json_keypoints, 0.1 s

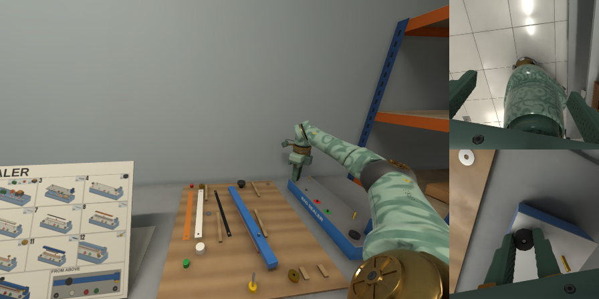R 401 -712 73, 0 -1 -100, -6 -100 1, 22. L 330 350 63, -7 -1 -100, 49 -87 -3, 110. Base. Head -46 20. Camera 221 -67 424, 65 -67 -35, -72 -70 0
{"right": {"points": [400.5, -711.5, 193.4, 402.2, -691.3, 73.2, 399.6, -733.4, 73.5]}, "left": {"points": [338.5, 350.4, 182.4, 361.9, 293.1, 60.8, 297.8, 406.2, 64.7]}, "base": [0.0, 0.0, 0.000], "head": [-0.800, 0.355]}

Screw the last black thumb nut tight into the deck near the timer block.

{"right": {"points": [399.4, -712.7, 193.9, 405.9, -703.7, 74.0, 396.5, -721.3, 73.8]}, "left": {"points": [338.6, 350.4, 182.3, 362.1, 293.2, 60.6, 298.0, 406.3, 64.6]}, "base": [0.0, -0.1, 0.000]}
